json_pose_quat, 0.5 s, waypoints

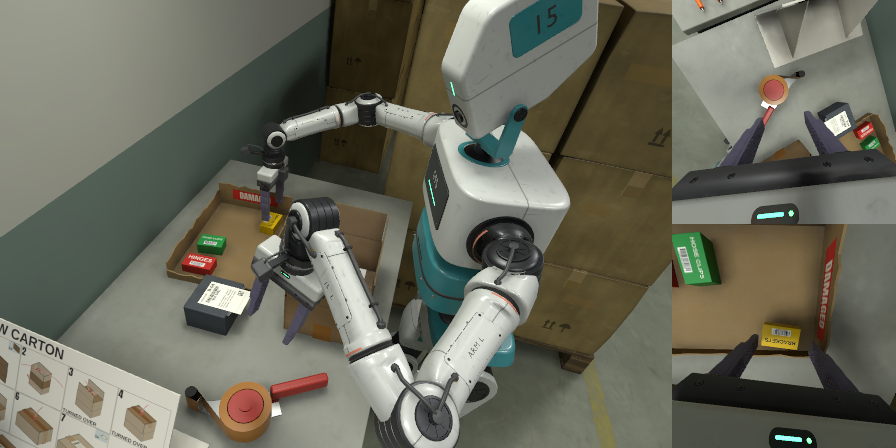R 544 -334 81, 0 0 -100, -26 -97 0, 94. L 445 269 278, 24 0 -97, 85 -49 21, 75. Base. Camera 366 755 911, -2 -78 -62, -99 -5 10
{"right": {"position": [0.544, -0.334, 0.081], "rotation": [0.000, 0.992, -0.130, 0.000], "gripper": 0.094}, "left": {"position": [0.445, 0.269, 0.278], "rotation": [0.060, 0.856, 0.502, 0.103], "gripper": 0.075}, "base": [0.000, 0.000, 0.000]}

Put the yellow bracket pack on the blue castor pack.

{"right": {"position": [0.546, -0.327, 0.034], "gripper": 0.098}}
